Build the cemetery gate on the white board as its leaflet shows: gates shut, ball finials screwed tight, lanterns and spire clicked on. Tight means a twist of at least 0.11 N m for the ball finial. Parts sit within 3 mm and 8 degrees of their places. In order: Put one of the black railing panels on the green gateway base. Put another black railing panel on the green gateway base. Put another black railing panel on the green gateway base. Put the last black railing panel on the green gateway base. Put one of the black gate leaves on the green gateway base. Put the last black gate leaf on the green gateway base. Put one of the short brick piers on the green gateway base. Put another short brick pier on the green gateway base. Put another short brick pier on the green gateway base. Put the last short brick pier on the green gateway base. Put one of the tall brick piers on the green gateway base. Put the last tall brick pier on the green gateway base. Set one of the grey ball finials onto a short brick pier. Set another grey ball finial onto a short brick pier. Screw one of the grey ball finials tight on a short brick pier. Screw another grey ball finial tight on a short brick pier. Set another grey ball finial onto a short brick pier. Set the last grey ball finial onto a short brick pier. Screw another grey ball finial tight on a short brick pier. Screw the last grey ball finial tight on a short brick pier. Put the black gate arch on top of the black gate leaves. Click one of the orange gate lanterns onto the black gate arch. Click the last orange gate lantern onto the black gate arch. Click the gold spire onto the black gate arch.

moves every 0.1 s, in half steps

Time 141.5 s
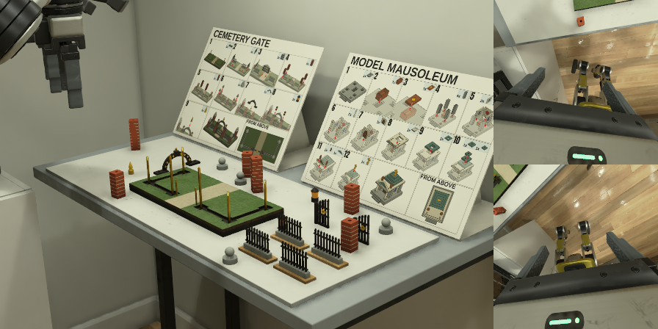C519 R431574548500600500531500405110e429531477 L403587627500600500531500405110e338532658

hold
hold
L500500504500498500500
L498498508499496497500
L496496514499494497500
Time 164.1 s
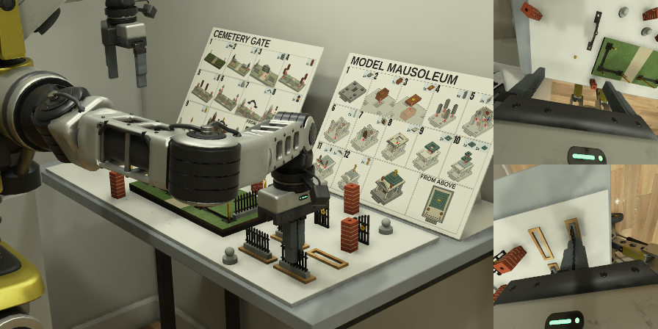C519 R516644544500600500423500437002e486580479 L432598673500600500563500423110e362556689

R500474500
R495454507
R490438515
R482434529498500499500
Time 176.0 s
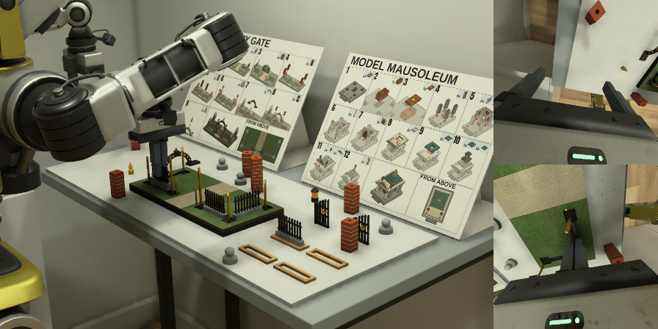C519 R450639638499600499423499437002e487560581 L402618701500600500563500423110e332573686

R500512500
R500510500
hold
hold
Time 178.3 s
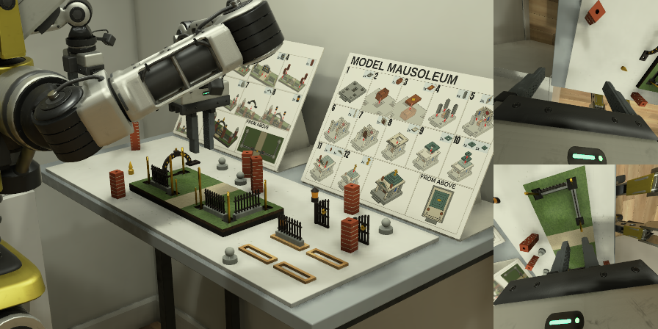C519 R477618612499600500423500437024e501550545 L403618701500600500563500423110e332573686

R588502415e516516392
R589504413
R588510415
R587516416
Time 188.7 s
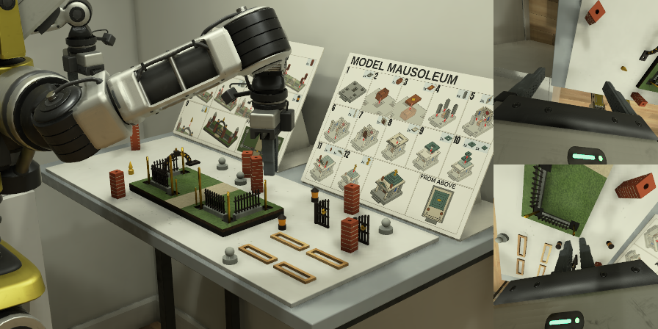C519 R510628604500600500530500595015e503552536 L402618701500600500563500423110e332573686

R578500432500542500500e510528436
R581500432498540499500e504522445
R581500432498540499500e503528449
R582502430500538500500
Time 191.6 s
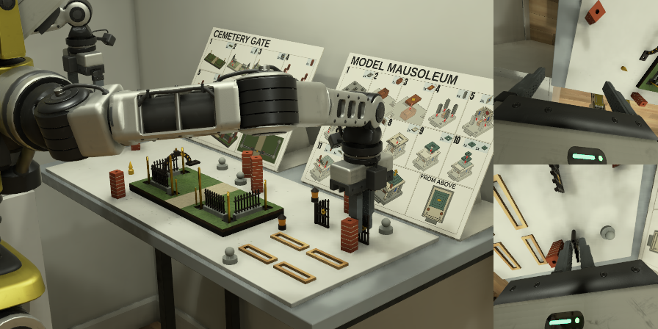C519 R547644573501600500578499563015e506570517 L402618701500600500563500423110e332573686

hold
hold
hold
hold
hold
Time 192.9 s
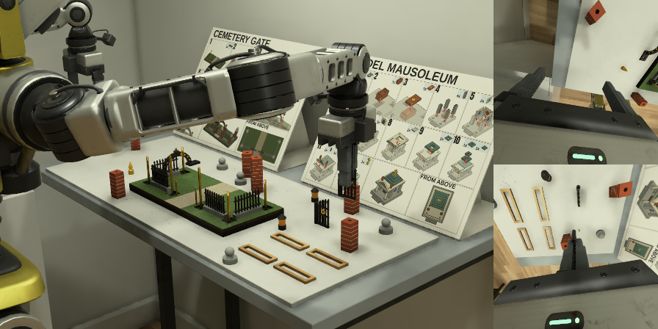C519 R540623577501600500562499579003e504563515 L402618701500600500563500423110e332573686

R446464529500448500500
R442472531500440500500e497482505
R442478531499436502500e497484508
R444482529499434502500e499488509
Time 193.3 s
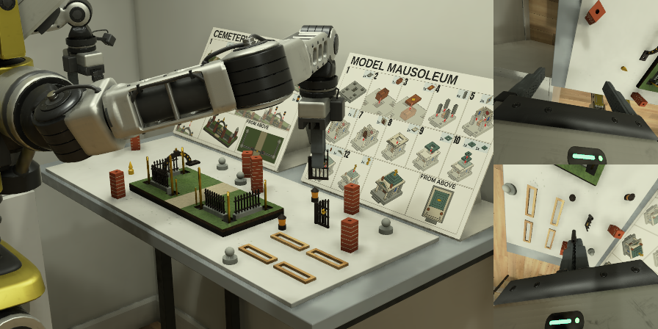C519 R527617584501600500521500598003e503560515 L402618701500600500563500423110e332573686

R446488529502432501500e500492510
R448490530502432501500
R448492530500432500500
R449494528500432500500
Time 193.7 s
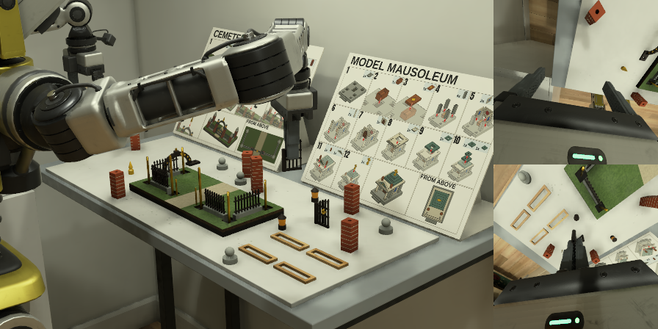C519 R516615590501600500470500595003e503558518 L402618701500600500563500423110e332572686

R450494527500432500500
R449496525499432502500
R447498527499432502500
R449498528500432500500
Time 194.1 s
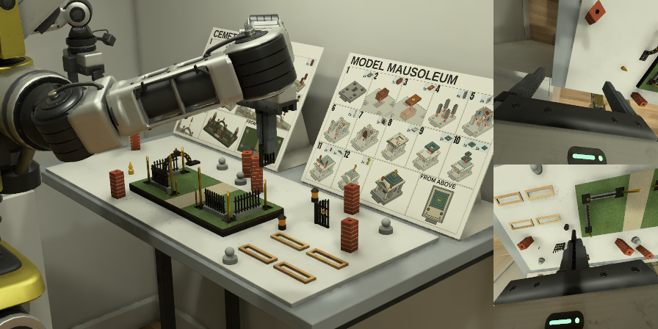C519 R505614596500600500427500568003e504558523 L402618701500600500563500423110e332572686

R450500526500432500500e500492524
R450500526502430501500e500492529
R449500528502432501500
R446500529500432500500
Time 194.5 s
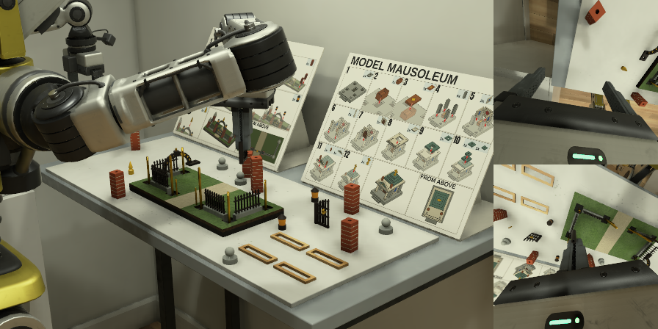C519 R494614602500600501403500523003e504556529 L402618701500600500563500423110e332573686

R446500529500432500500
R446500529500434500500
R445500530500434500500
R441500532500436500500e494494547
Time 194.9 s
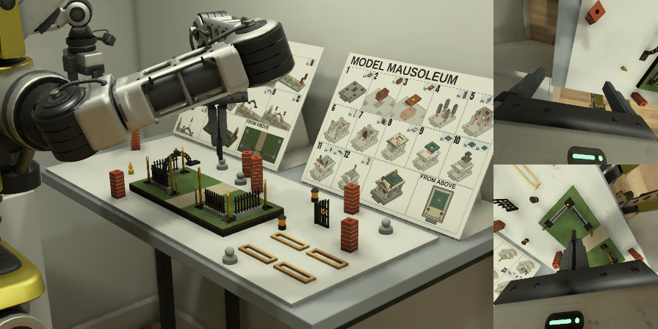C519 R482614608500600500404500473003e504556538 L403618701500600500563500423110e332573686

R439502533502438501500e490492549
R439508533502444501500
R450520526500456500500
R465534519500470500500
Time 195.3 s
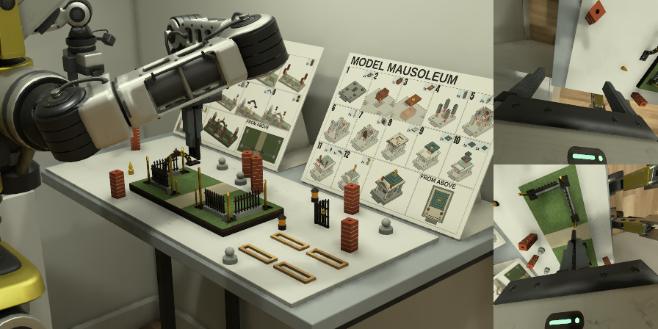C519 R470617614500600500420500440003e502556549 L402618701500600500563500423110e332573686

R480552511500486500500
R493564503500496500500
R500556500
R500538500
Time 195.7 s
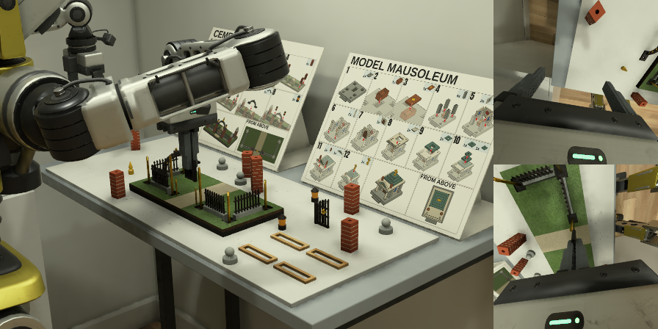C519 R468629615500600500423500436003e503562553 L403618701500600500563500423110e332573686

R500518500
hold
R500500500
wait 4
R502506501
R501512503
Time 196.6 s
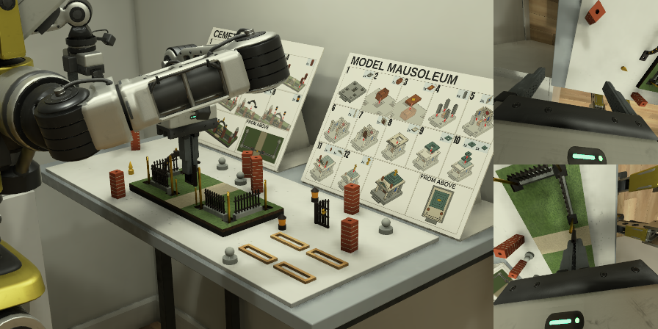C519 R468630615500600500423500437003e503563553 L402618701500600500563500423110e332573686

R501514503
R500514500
R500516500
R500522500
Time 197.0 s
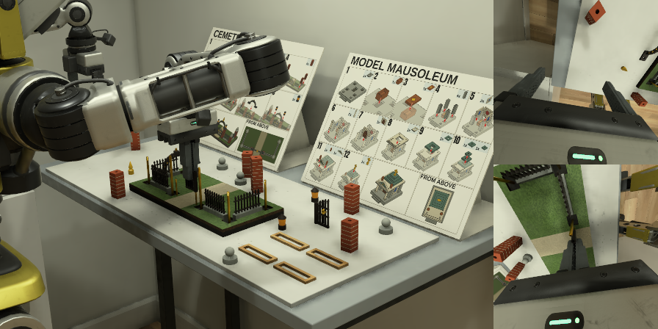C519 R468634616500600500423500437003e503565554 L402618701500600500563500423110e332573686

R500528500
R500532500
R500524500
R500514500
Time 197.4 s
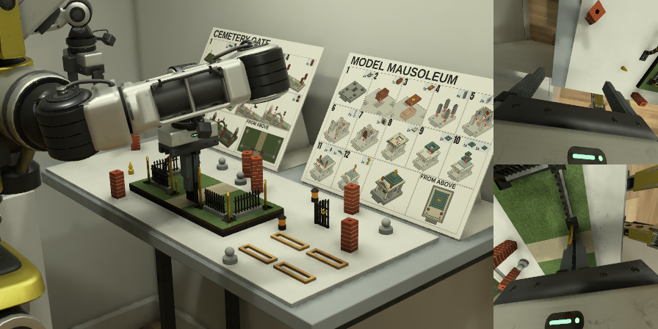C519 R469639616500600500423500437003e504568555 L402618701500600500563500423110e332573686

R500506500
R500502500500498500500
hold
hold
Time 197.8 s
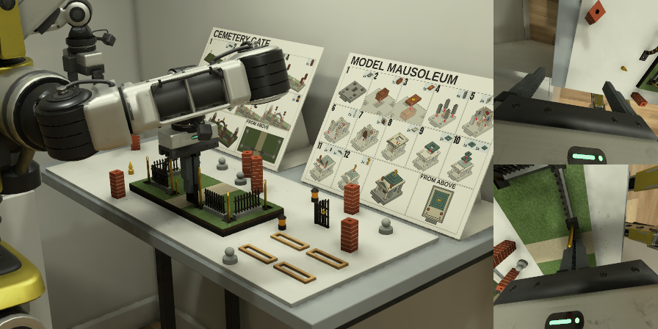C519 R469640616500600500423500436003e504568555 L402618701500600500563500423110e332573686

R500502500500500500512
hold
hold
hold
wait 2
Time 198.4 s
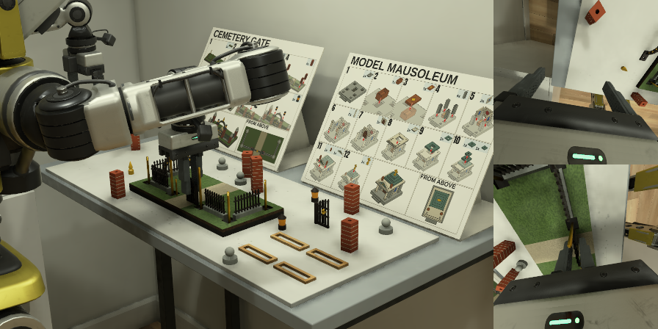C519 R469640616500600500423500436015e504569555 L402618701500600500563500423110e332573686

R500488500500500500511
R500472500
R500448500
R501432498e495462489
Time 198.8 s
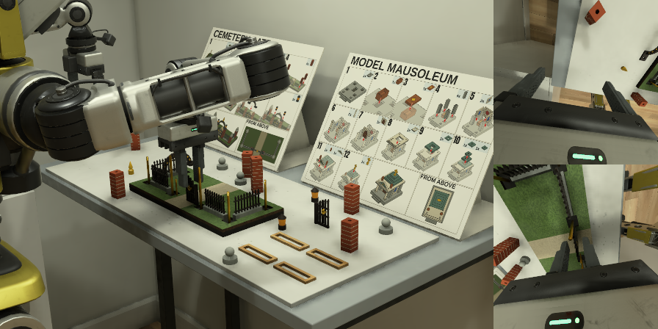C519 R469634616500600500423500436026e504566554 L402618701500600500563500423110e332573686

R508434496e496464485
R520446492e499472477
R547460484
R574472473
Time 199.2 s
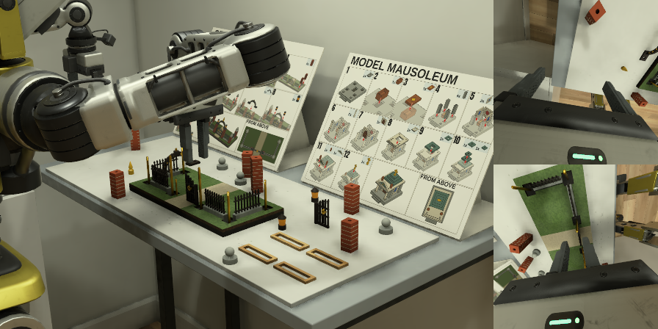C519 R474622614500600501423500436026e504560548 L402618701500600500563500423110e332573686

R595484464
R605494460
R609500458
R612502458498502499500
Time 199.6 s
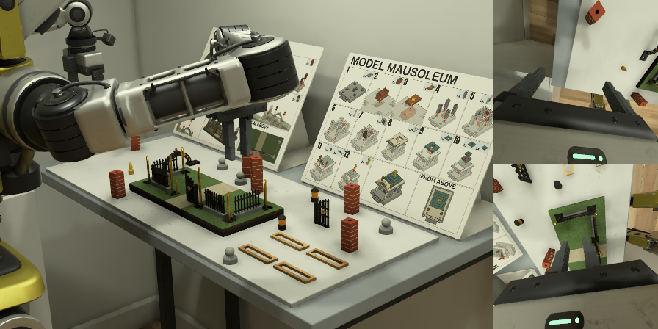C519 R492620607500600501423500436026e506563534 L402618701500600500563500423110e332573686

R612506458
R609512458e501510464
R602520461
R594526465
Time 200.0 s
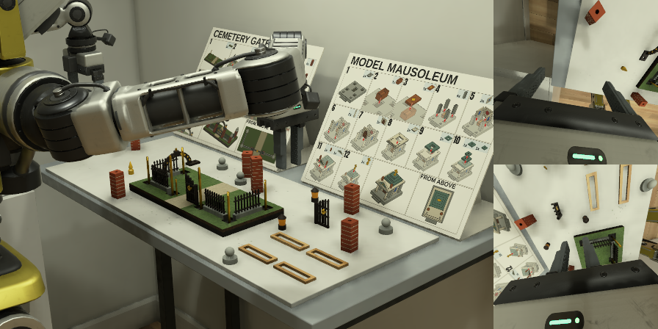C519 R519622597500600500423500437026e506566526 L402618701500600500563500423110e332573686

R575538472
R554544479
R530540489
R512530496
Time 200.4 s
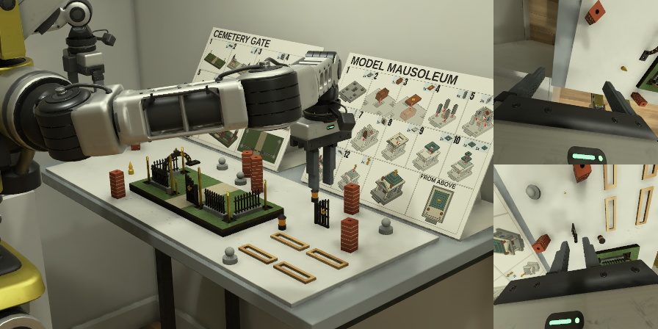C519 R531631592500600500423500437026e507570524 L403618701500600500563500423110e332573686

R503516499
hold
R500500500
hold
hold
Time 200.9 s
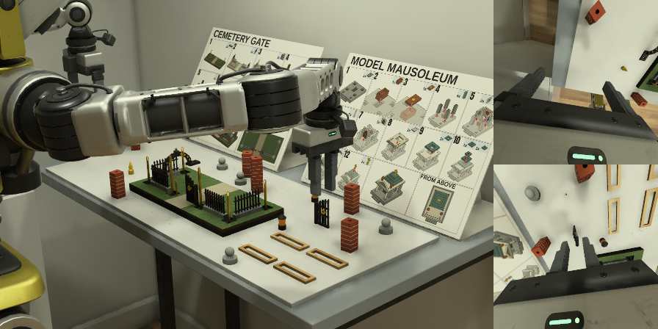C519 R532633592500600500423500437026e507571524 L402618701500600500563500423110e332573686

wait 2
R499506502
R501512503
R501524503
R499534502
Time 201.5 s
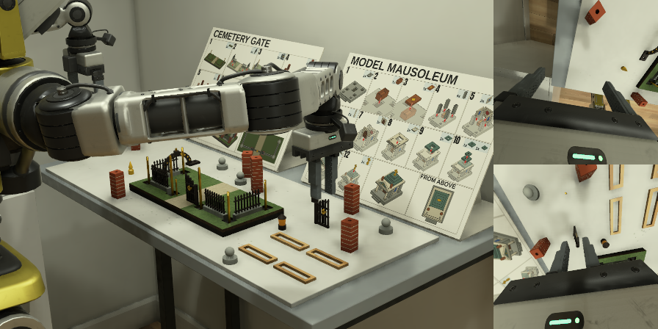C519 R532635592500600500423500437026e507572525 L402618701500600500563500423110e332573686

R500540500
R500538500
R500528500
R500518500
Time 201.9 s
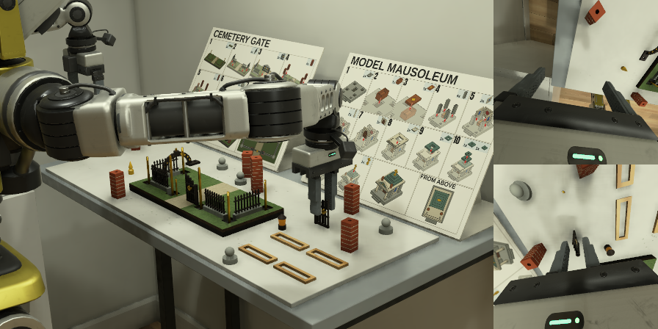C519 R531643592500600500423500437026e508575526 L403618701500600500563500423110e332573686

hold
hold
hold
R500500500500502500474
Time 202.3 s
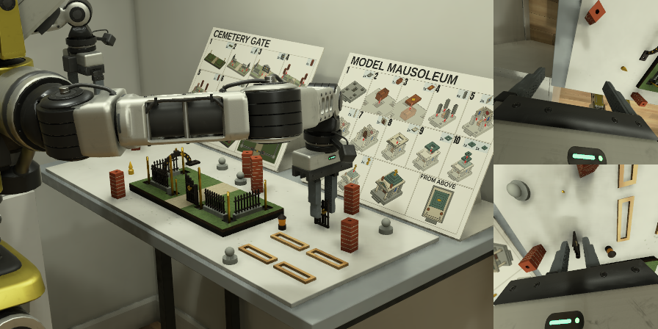C519 R531644592500600500423500437026e508576526 L402618701500600500563500423110e332573686

hold
hold
hold
hold
hold
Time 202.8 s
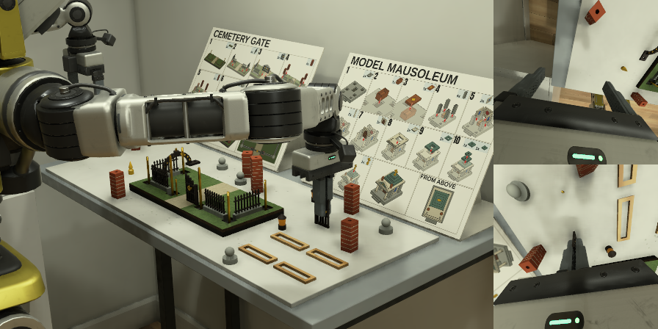C519 R531644592500600500422500437003e508576526 L402618701500600500563500423110e332573686

R500488500
R500474500
R497454501
R492442504e497470498
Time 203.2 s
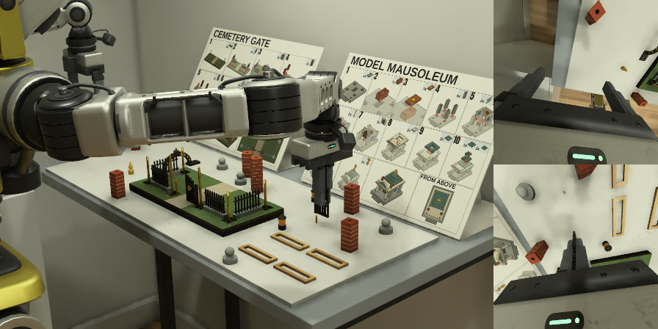C519 R531639592500600500422500437003e507574525 L402618701500600500563500423110e332573686

R479442510
R464448517499498502500
R447454524
R431460530
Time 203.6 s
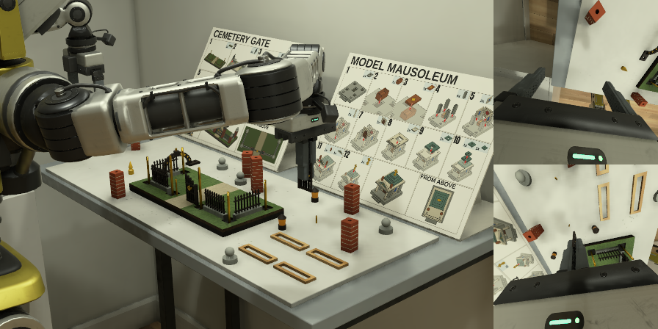C519 R524627596500600500423500437003e507568526 L403618701500600500563500423110e332573686

R413468538
R402474544
R395480547
R395486547e495478550
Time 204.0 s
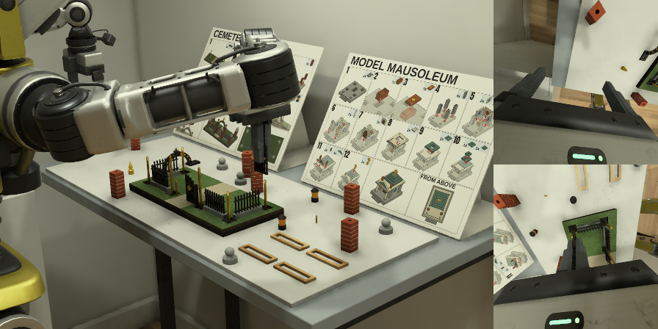C519 R504621605500600500423500437003e506564533 L402618701500600500563500423110e332573686

R395490547e492476558
R392494547
R392496547
R393500546
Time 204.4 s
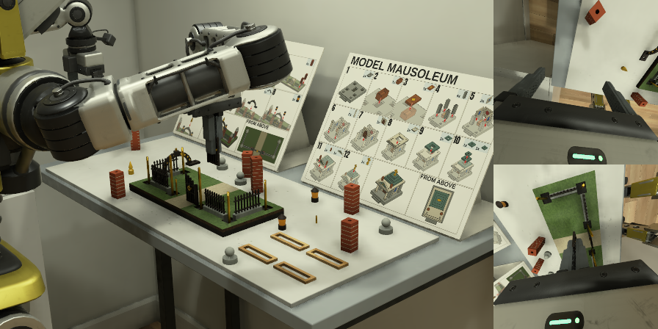C519 R478620616500600499423500437003e504560547 L402618701500600500563500423110e332573686

R407504540
R424512533
R451516522502498501500
R474518514
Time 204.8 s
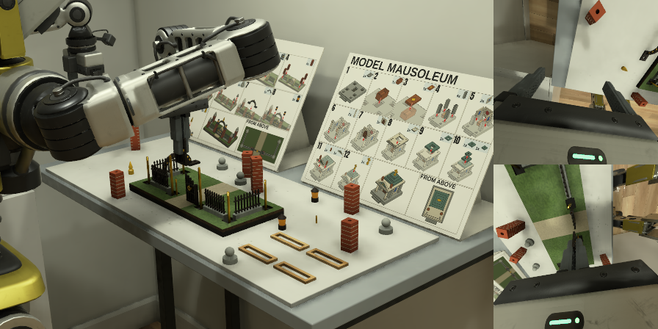C519 R463622622500600500423500436003e500559560 L402618701500600500563500423110e332573686

R489512505
hold
hold
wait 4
R502506501
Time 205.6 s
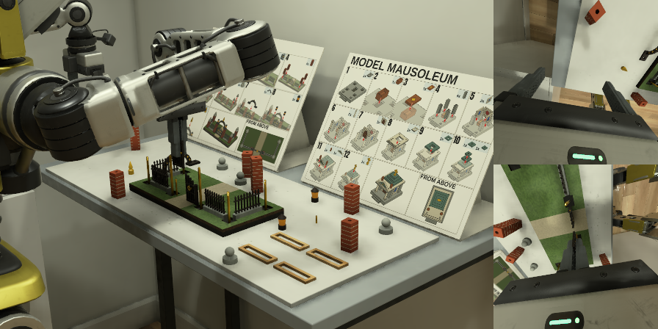C519 R463623623499600500423500436003e500560561 L402618701500600500563500423110e332573686

R502512501498502499500
R502516501
R500516500e499500502
R500522500
